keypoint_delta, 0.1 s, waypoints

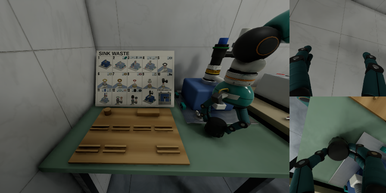R 251 238 248, 1 100 0, -48 1 88, 48, tips 0 -33 145, 12 33 146, -12 32 146. L -145 -618 117, -77 10 63, 20 97 10, 126, tips 0 75 145, 12 -74 147, -12 -74 147. Base. Head -27 29. Camera 283, 0 48 88, 100 0 0

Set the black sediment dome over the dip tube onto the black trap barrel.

R500458500492500514507500487t500514497i500489498m500490498 L499500500 B500500500 E503499
